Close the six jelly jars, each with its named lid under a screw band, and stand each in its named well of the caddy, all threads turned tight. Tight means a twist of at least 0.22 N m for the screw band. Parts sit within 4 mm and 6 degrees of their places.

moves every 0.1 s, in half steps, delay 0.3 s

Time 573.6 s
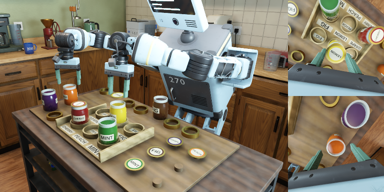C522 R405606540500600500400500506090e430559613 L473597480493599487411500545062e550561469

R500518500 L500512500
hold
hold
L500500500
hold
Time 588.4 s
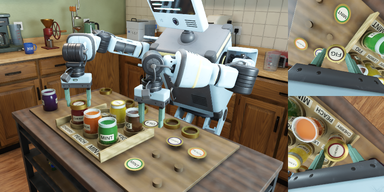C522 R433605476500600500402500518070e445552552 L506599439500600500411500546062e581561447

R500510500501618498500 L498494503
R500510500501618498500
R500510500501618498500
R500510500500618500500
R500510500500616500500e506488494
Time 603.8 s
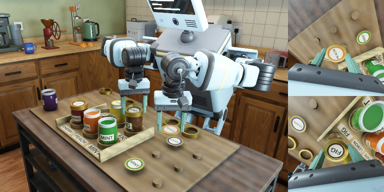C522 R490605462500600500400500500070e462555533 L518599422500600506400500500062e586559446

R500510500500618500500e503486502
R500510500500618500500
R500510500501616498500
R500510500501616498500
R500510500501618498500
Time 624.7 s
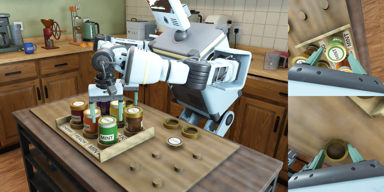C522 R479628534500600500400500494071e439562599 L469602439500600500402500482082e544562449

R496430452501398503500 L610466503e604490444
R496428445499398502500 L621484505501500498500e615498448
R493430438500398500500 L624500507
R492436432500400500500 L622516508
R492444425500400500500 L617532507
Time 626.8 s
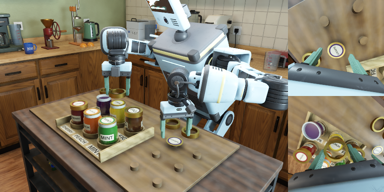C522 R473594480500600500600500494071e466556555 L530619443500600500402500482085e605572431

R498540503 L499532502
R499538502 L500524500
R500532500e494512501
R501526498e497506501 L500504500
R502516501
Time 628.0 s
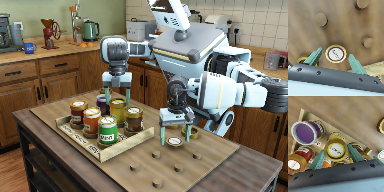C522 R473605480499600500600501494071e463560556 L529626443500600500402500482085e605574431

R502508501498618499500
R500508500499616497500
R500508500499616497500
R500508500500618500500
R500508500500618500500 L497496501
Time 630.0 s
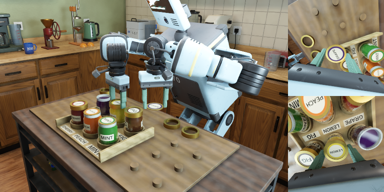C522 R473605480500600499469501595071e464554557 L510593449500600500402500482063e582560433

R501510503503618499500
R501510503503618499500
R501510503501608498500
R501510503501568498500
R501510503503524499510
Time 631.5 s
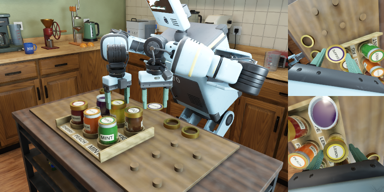C522 R473606480500600500560500580081e465552557 L510593449500600500402500482063e582560433

R500498500500434500500
R500500500500478500500
R500500500500496500500
R498502499500508500500
R497510498500550500500
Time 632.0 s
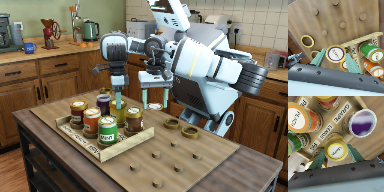C522 R473605480500600500479500598071e465553557 L510593449500600500402500482063e582560433

R496518495500592500500
R496522495499612502500
R495524497499616502500
R495524497500618500500
R497522498501610498500
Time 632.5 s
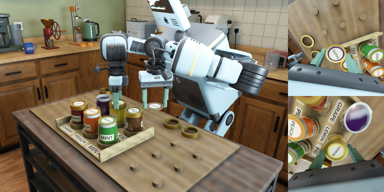C522 R473605480500600500525500597071e466552557 L511593449500600500402500482063e582560433

R497518498502570501500
R494516498502528501500
hold
hold
hold
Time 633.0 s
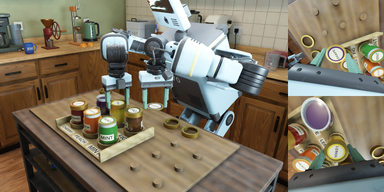C522 R473606480500600500588500547072e466551556 L511593449500600500402500482063e582560433

hold
L498502496
L496502495
hold
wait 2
R498502499500500500500
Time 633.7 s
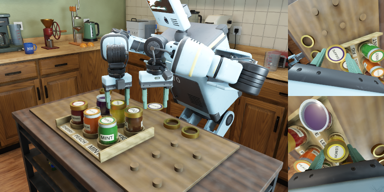C522 R473606480500600500589500546071e466551556 L510593449500600500402500482063e582560433

hold
hold
hold
R500500500500500500500
hold
hold
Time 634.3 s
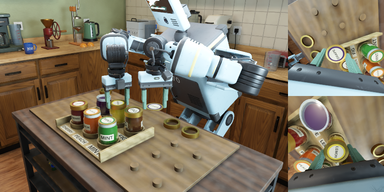C522 R473606480500600500588500547071e466551557 L510593449500600500402500482063e582560433

hold
R500500500500500500515
hold
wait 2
R500496500500502500500
R497476501500504500500
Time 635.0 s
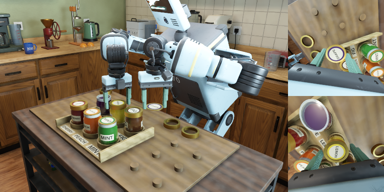C522 R473606480500600500588500547086e466550557 L510593448500600500402500482063e582560433

R494456506500498500504
R490442527500482500500
R484444554500462500500 L495500504
R475464586500440500500 L478500519
R468488611500424500500 L460500536
R462500624500416500500 L439500553
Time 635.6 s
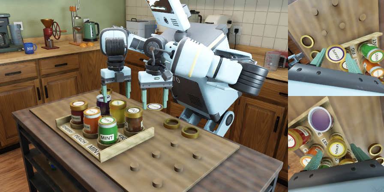C522 R471596484500600500584500554090e463544562 L510593448500600500402500482063e582560433

R464504625500416500500 L425500563
R466510626500416500500 L416500570e410486535
R467516624502416501500 L414500573e411486542
R466528621503416499500 L414500573e411488549
R467540620503416499500 L413500575e410488558
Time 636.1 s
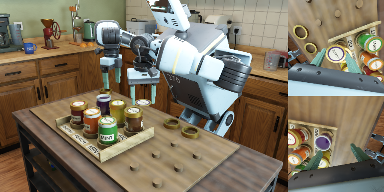C522 R462594515500600499526501597090e445545594 L495593461501600500402501482063e563558439

R467548617500418500500 L413500575
R469548613500418500500e496544619 L415500571
R469548613502416501500e509540618 L424500565
R469548613502416501500 L434500557
R471546607503416499500 L448500543
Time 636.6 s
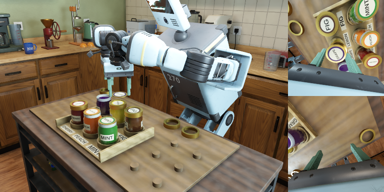C522 R453604548500600499449501586090e439557627 L471593482501600500402501482063e538555455

R474542591501420498500 L467498529
R483542563500434500500 L484500513
R491536535502454501500
R496520514502476501500
hold
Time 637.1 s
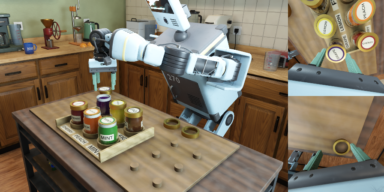C522 R445617577500600499402501522090e446568654 L457593494500600500402500482063e527555468

hold
hold
hold
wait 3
L502498501
hold
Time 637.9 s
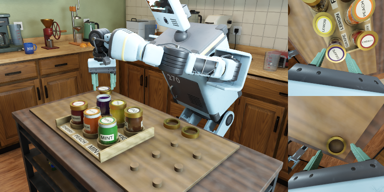C522 R444620579500600500401500511090e447569656 L457593494500600500402500482063e527555468

hold
R500504500 L499502502
R499522502 L497514508
R499540502 L497526515
R501540503 L497530515
R500532500e500502500 L497530512
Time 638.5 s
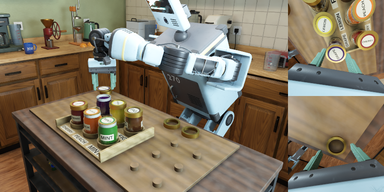C522 R444623579500600500401500512090e447570656 L457595495500600500402500482062e527555468

R500518500 L497528508
L499524502
L500516500
hold
hold
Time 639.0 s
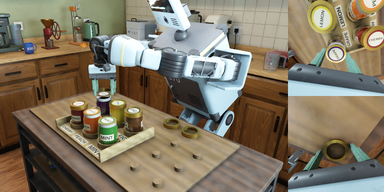C522 R444629579500600500401500512090e447571656 L456602498500600500402500482062e526559468

hold
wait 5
R499500502500500500470 L500500500500500500519
hold
hold
hold
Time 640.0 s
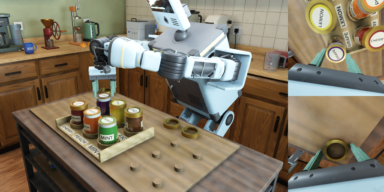C522 R444629579500600500401500512083e447571656 L456603498500600500402500482069e526560468

hold
hold
R502490489500480500500 L504486498
R504472472500444500500 L513464494
R508458448500416500500 L536450485499498502509e527470473
R511450421500400500500e468472422 L567450474499494502500e552468446
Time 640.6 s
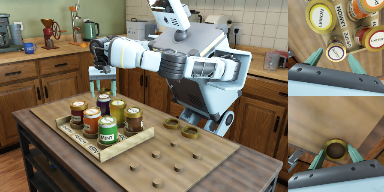C522 R444628579500600500400500505071e447571656 L456602497500600500402500482081e526559468

R514446402500394500500e467468400 L592464465500490500500e569482428
R516446391500392500500e472470389 L606480459501488498500e579494423
R516448391500390500500e481474387 L611492458501486498500e590496425
R514448390500390500500e489474385 L613496459501484498500e601484432
R514450390500392500500e499478385 L614502460501484498500e605484442
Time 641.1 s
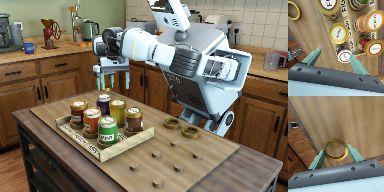C522 R447615557500600500436500423071e439564633 L475591490499600499403499476090e541553453

R517452387497390501500e508480386 L616504458501484498500e608494448
R516458388497392501500e516484388 L613510459501484498500
R516462388499394502500e525486385 L608518458501484498500
R515468393499396502500e532486392 L603526462501486498500
R513474403499398502500 L600538465501486498500
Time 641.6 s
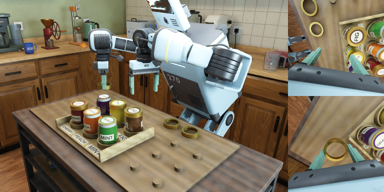C522 R452600523500600500543500410071e440558601 L509592478499600500408499460090e570551437

R511478414499400502500 L594546466500486500500
R509486434500406500500 L591558466499484497500
R505490456500422500500 L588566467499484497500
R501496479499456502500 L578570472500484500500
R501500496 L561566480500486500500
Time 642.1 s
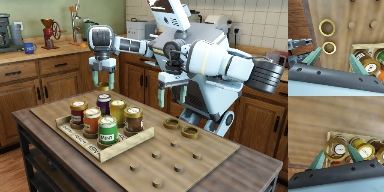C522 R455594501500600501596500473071e449556576 L533603469500600500414500449090e600561432

L539552487500490500500
L519536493500492500500
L507520497
hold
hold
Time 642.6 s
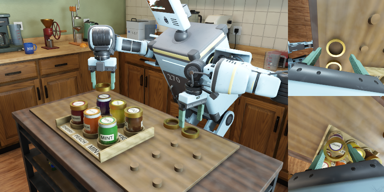C522 R456594498500600500600500492071e451556573 L548619464500600500421500439090e619570434

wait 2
R500516500 L498520499
R500532500 L497542501
R498540499 L497544501
R498538499 L500532500
R500532500 L500516500500500500500
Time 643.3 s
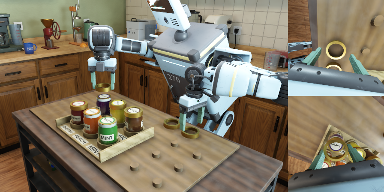C522 R456596498500600500600500492071e450558573 L548623463500600500421500439090e619572434

R503526499
R502518501 L500502500
hold
L500500500
hold
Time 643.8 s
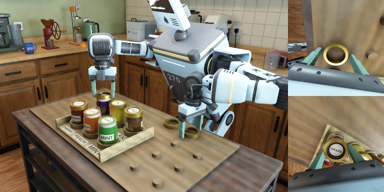C522 R456605498500600500600500492070e449562574 L548629464500600500421500439090e619573434

hold
R498506499502548501500 L500500500500500500469
R497506501502598501500
R497508501502616501500e499492502
R497508501502618501500e502490501
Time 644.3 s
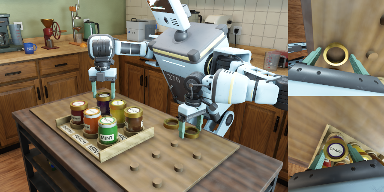C522 R456605498501600500597499478070e449562574 L548629464500600500421500439090e619573434

R499508502503618499500e502494501
R499508502503618499500
R500508500503618499500
R500508500501618498500 L498494499
R500508500501620498500 L494470498500496500500e492482497
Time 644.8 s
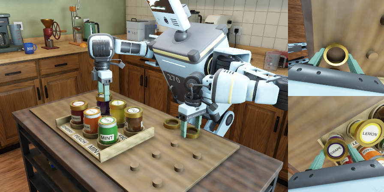C522 R455605498500600499524499403070e449560575 L548629464500600500421500439071e619574434

R500508500501618498500 L483444494500492500500
R500508500501618498500 L455426485500488500500
R500508500501618498500e502492501 L426420478501486498500
R500508500499618497500e502486501 L406422472499486497500
R500508500499618497500 L395428470498484499500
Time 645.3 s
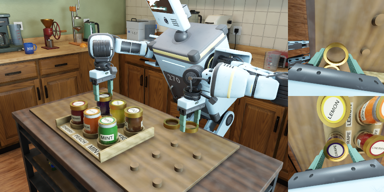C522 R455605498499600500424499435070e449559575 L543618462499600500425500434071e614569433

R500510500499618497500 L391432469499484502500
R500510500500618500500 L389440468499484502500
R501510498500618500500 L389458468499484502500e404468516
R500510500498618499500 L394476469499484502500
R500510500498620499500 L415488473499488502500
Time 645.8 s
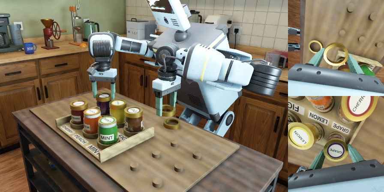C522 R456605498499600500408499540070e450555575 L515598454500600500435501424070e587559432

R498510499498618499500 L443496482499492502500
R498510499500616500500e504486501 L471500490
R498510499500618500500 L491502496500498500500
R498510499500618500500
R498510499500618500500
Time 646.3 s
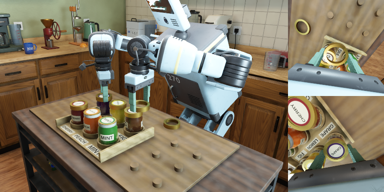C522 R456606498500600500506500600070e451552575 L496594449500600500443500418070e570555436

R497510501500618500500
R499510502499610502500
R499510502499570502500
R499510502500526500511
hold
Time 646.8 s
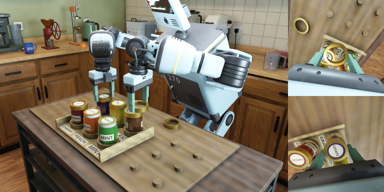C522 R456606498500600500586500551070e452548575 L496594449500600500444500417070e570556436

hold
hold
R500498500499492502500
R500496500500452500500
R500496500500408500500
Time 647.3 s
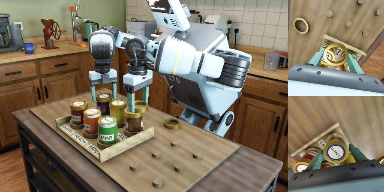C522 R456607498500600500591500541081e452548575 L496594449500600500443500418070e570556436

R498496499500390500500
R500494500500386500500e497508501
R500494500500386500500
R499494502500396500479
R499498502500434500500
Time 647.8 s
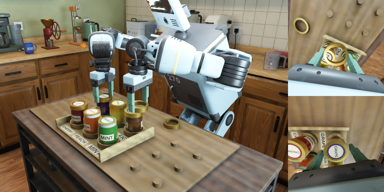C522 R456606498500600500534500594081e451551575 L496594449500600500443500418070e570556436

R500500500
R500502500500496500500
R500504500500508500500
R501510496500548500500
R502520494500592500500
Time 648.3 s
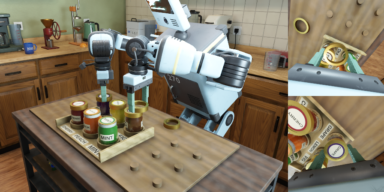C522 R456605498500600500484500599071e451552575 L496594449500600500443500418070e570556436

R502522494500610500500
R502524494500614500500e505492496
R502520494500614500500e507486497
R499520494500608500500
R498518496500570500500
